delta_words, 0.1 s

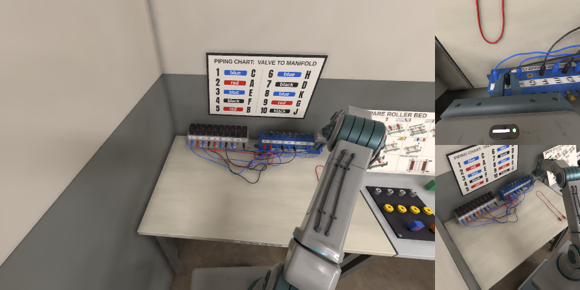R 506 619 679, 3 94 33, -99 -1 11, 12. Base. Camera 707, 0 66 75, 100 0 0

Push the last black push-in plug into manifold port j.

R right 2 down 29 away 3 ccw 1 tipright 1 close 12 B500500500
